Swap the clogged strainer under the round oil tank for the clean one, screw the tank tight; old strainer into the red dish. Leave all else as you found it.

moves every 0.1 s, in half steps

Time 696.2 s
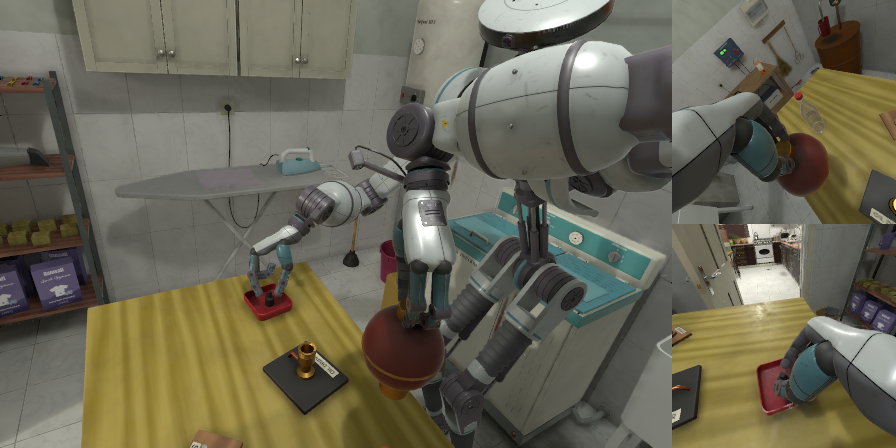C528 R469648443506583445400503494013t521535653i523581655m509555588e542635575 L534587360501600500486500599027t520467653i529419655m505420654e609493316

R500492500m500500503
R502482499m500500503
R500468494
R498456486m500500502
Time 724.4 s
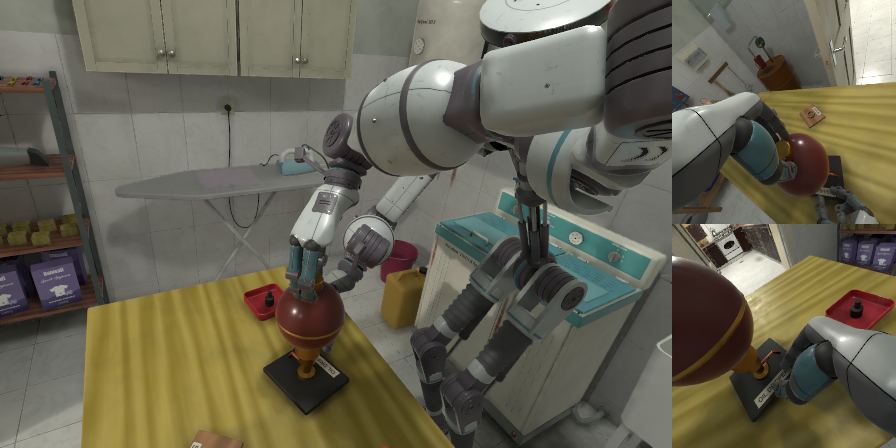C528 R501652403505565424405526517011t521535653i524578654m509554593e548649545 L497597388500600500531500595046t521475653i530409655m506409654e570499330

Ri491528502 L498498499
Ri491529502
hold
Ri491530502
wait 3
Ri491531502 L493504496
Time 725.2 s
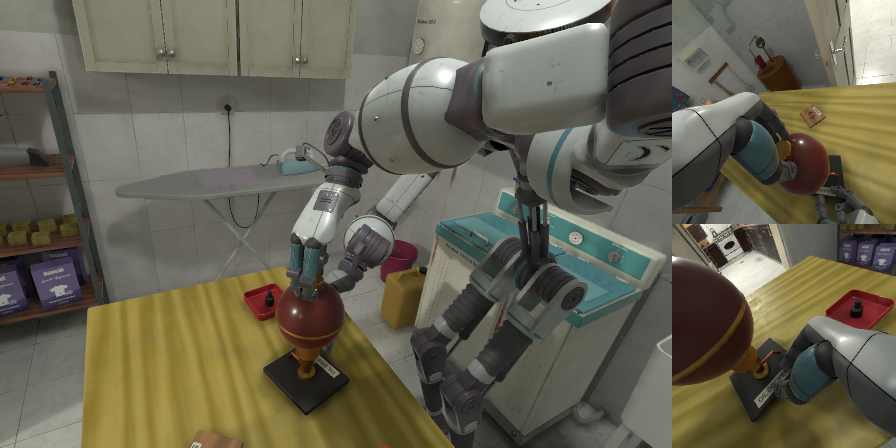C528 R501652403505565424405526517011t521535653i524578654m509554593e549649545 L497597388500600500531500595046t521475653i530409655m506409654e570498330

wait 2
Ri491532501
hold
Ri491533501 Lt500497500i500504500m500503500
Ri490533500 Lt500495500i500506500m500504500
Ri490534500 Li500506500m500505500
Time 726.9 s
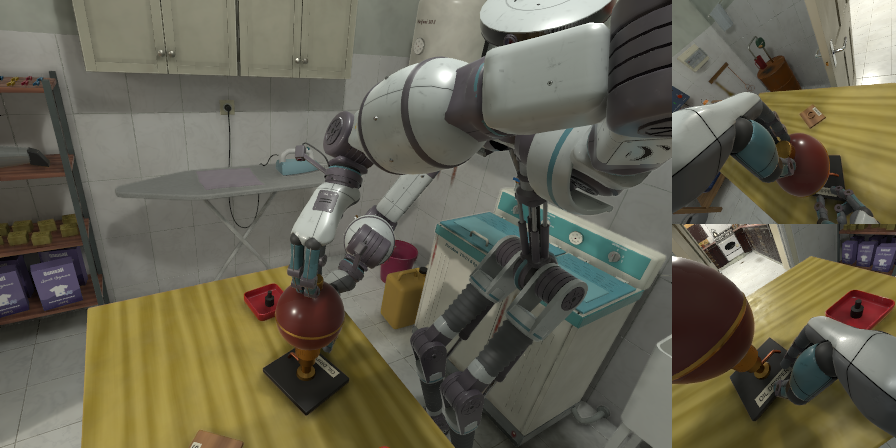C528 R502652403504565424405526517012t521535653i523580654m509554593e549649545 L497597387500600500531500595029t522469653i530420655m506419654e570498330

Lt502474492i499519494m501508497
L495504497501506498500
L495504497501516498500
L495504497502534499500e531512477
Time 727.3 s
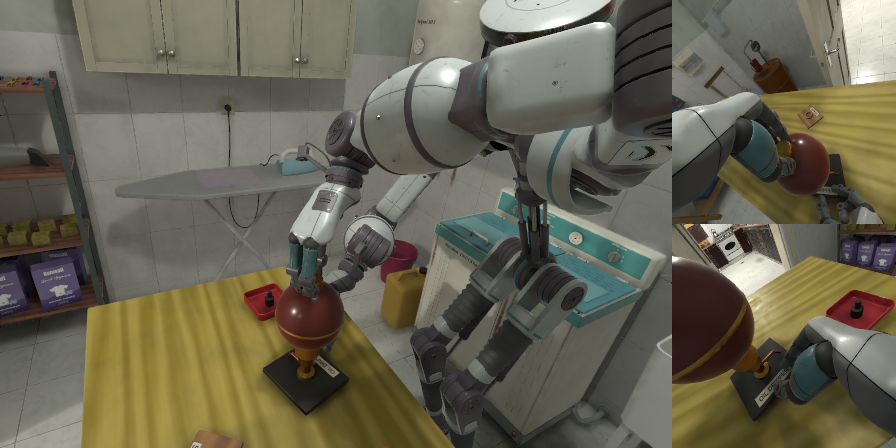C528 R502652403504565424405526517012t521535653i523580654m509554593e549649545 L497597388500600500536500593028t522468653i530420655m506420654e571498330

L496506499502552499500
Ri490533500 L496506499502572499500t502472492i499520493m500508497
L498506499504590499500t503469490i499523492m500509497
L498506499504598501500t503465488i499525491m501511496e611538437
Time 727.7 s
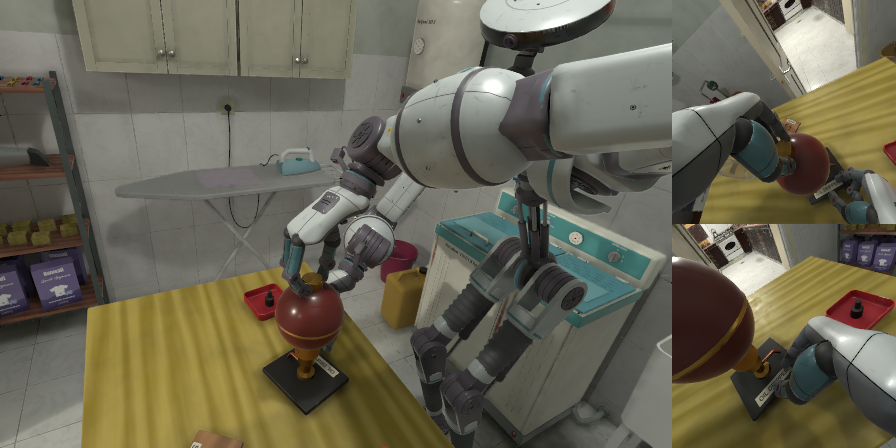C528 R502652403504565424405526517012t521535653i523580654m509554593e549649545 L497597388501600499580500559028t522468653i530420655m505420654e584501321

Ri490532501 L498506499504600501500t504463487i499526490
L498506499504596499500m501511496
L498506499504590499500
L498508499504582499500e554486491
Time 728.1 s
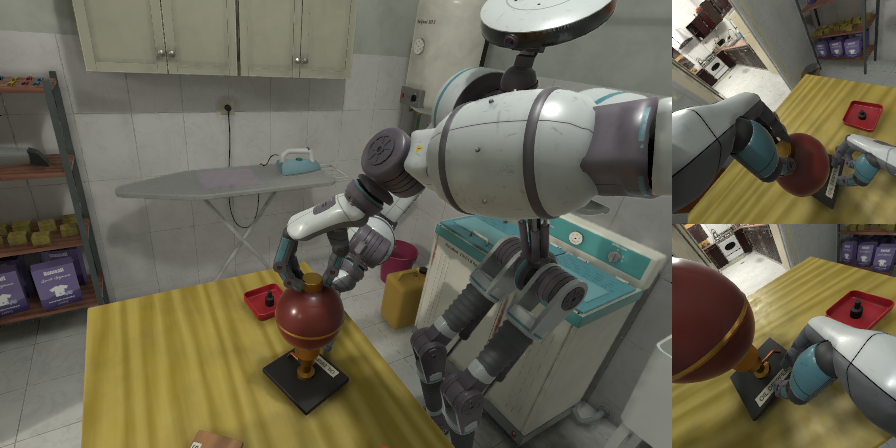C528 R502652403504565424405526517012t521535653i523580655m509554593e549649545 L497597388500600499600500498028t521468653i530420655m506420654e602507313

L497508497504570499500e530448510
L497506497504556499500e510440520
L497506497503550497500e499454519
L494506495503548497500
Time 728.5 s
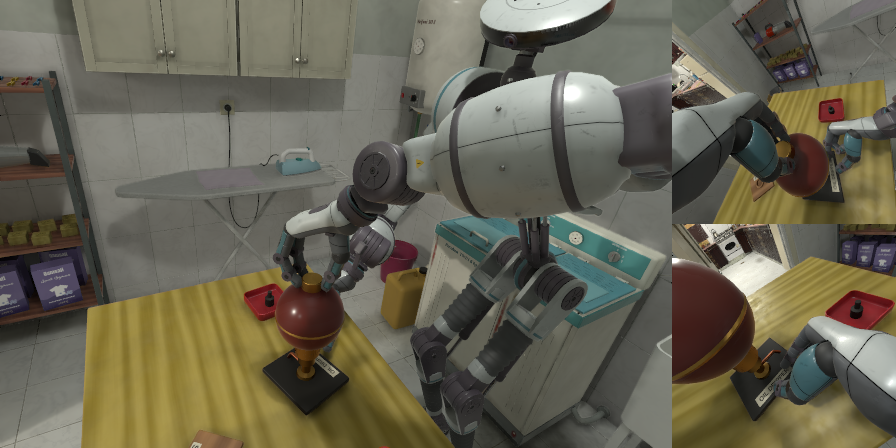C528 R502652403504565424405526517012t521535653i523580655m509554593e549649545 L498597388500600500592500462027t521468653i530420655m505420654e606497315

L494506495502548499500
L495506497502548499500
Ri490533500 L495506497501550498500
L495506497501550498500
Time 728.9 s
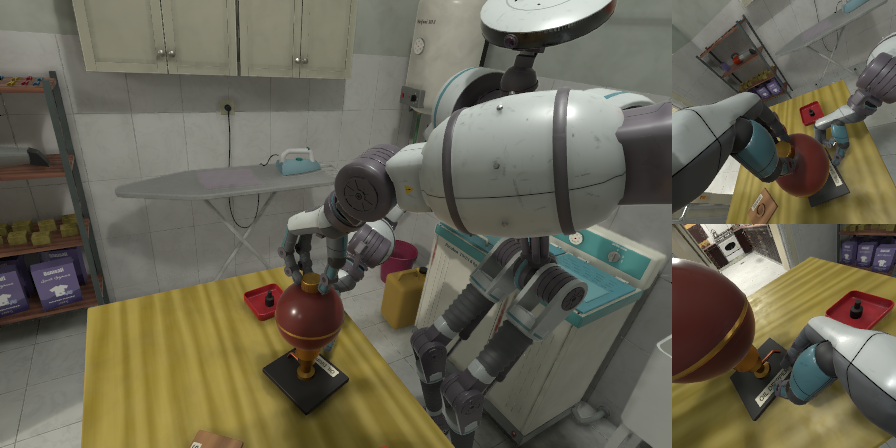C528 R502652403504565424405526517012t521535653i523580655m509554593e549649545 L498597388499600500574500433027t521468653i530421655m505420654e606504313

L495506497501556498500
L494506495501566498500
L494506495501576498500
L494506495499586498500
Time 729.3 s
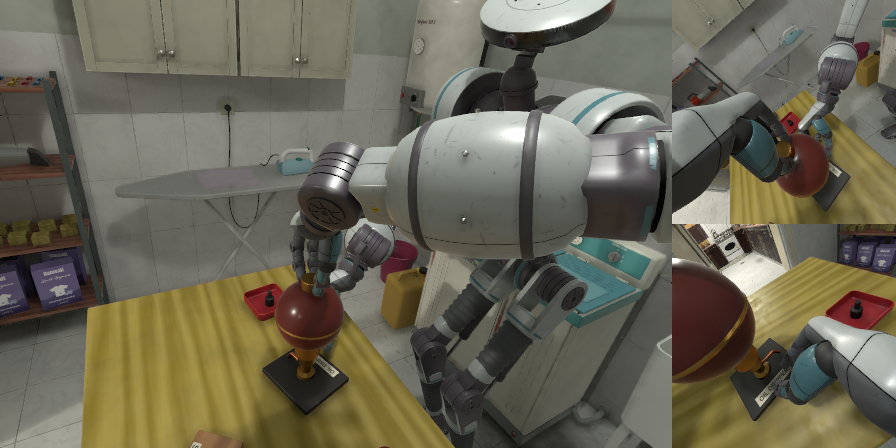C528 R502652403504565424405525517012t521535653i523580655m509554593e549649545 L498597388500600500530501405027t521468653i530421655m506420654e600515311

L494506495499596498500
L494506495499602498500
L493506496499604498500
Ri490534500 L493506496499604498500
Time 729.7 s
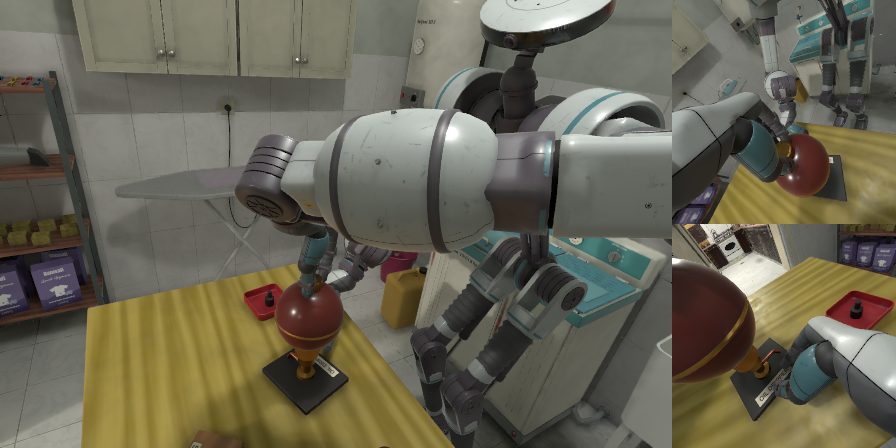C528 R502652403504565424405525517012t521535653i523580655m509554593e549649545 L498597387499600501460500408027t521468653i530421655m506420654e583519316

L493506496499604498500
Ri490534499 L493506498498604499500
L493506498498604499500
L493504498497604497500
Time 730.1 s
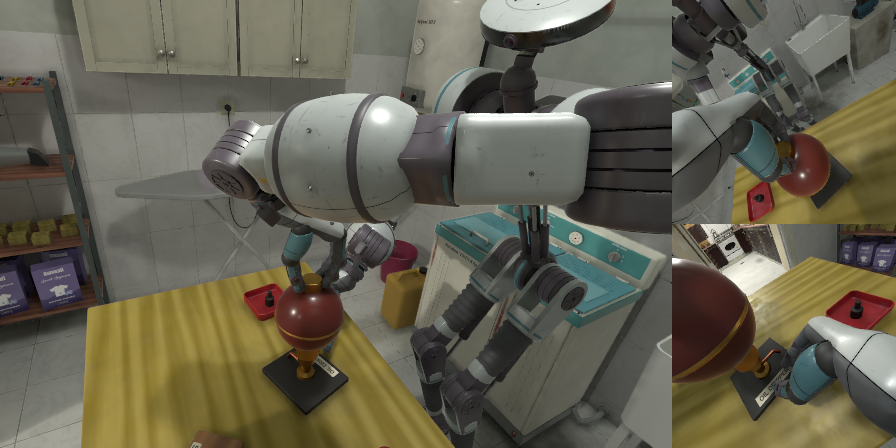C528 R502652403504565424405526517012t521535653i523581654m509554593e549649545 L498597387499600502409500458027t522468653i530421655m506421654e566518325

L493504498497604497500e442494544
L493504498496592499500
L493504498496574499500
Ri490533501 L493504498498546499500
